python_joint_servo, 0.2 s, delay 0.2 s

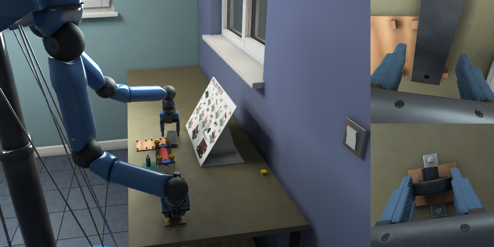R joints 47 -4 86 30 -98 62, 341 -333 40, 18 53 -83, 95 -32 0, 49. L joints 1 28 52 0 -80 -121, 592 229 55, 0 0 -100, 87 -49 0, 69. Torso joints 786. Base. Camera -76 -1279 868, 41 81 -42, 89 -46 -3
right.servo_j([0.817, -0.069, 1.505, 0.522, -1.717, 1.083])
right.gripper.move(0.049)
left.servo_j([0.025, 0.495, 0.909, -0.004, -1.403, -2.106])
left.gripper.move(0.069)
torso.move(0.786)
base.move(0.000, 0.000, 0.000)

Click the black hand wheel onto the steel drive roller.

right.servo_j([0.634, -0.150, 1.671, 0.548, -1.690, 1.284])
right.gripper.move(0.039)
left.servo_j([0.025, 0.496, 0.907, -0.004, -1.402, -2.106])
